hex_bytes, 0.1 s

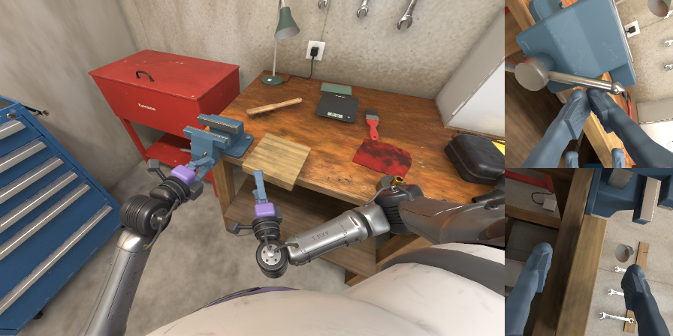R 16 455 343, -14 0 99, 0 -100 0, 75. L -124 391 369, 40 24 88, 25 -96 15, 0. Camera 473, 0 74 67, 100 0 0

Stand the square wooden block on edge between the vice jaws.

7E38008168008008003F8800800800800800800FFE
